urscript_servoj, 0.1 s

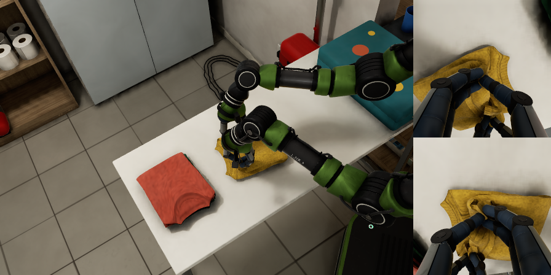R joints -13 33 62 26 -66 142, 679 -31 48, -7 2 -100, -66 -75 3, 0, tips 0 -4 144, 12 9 147, -12 6 147. L joints -18 20 83 -15 -68 -149, 630 64 49, -2 -7 -100, 98 18 -4, 0, tips 0 4 144, 12 -7 145, -12 -7 147. Torso joints 632. Base. Camera 360 689 1136, 30 -50 -81, -92 -37 -12
servoj([-0.2276, 0.5756, 1.0892, 0.4572, -1.1594, 2.4697]) # right
rq_move(255) # right
set_thumb([0.000, -0.004, 0.144]) # right
set_index([0.012, 0.009, 0.147]) # right
set_middle([-0.012, 0.006, 0.147]) # right
servoj([-0.3072, 0.3494, 1.4502, -0.2658, -1.1834, -2.6050]) # left
rq_move(255) # left
set_thumb([0.000, 0.004, 0.144]) # left
set_index([0.012, -0.007, 0.145]) # left
set_middle([-0.012, -0.007, 0.147]) # left
set_torso([0.632])
set_base([0.000, 0.000, 0.0000])

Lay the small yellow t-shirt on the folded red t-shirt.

servoj([-0.2278, 0.5801, 1.0772, 0.4590, -1.1509, 2.4656]) # right
set_thumb([0.000, 0.021, 0.127]) # right
set_index([0.012, -0.017, 0.134]) # right
set_middle([-0.012, -0.018, 0.134]) # right
servoj([-0.3048, 0.3505, 1.4435, -0.2661, -1.1763, -2.6057]) # left
set_thumb([0.000, -0.023, 0.126]) # left
set_index([0.012, 0.014, 0.134]) # left
set_middle([-0.012, 0.019, 0.133]) # left
set_base([0.000, 0.000, 0.0005])
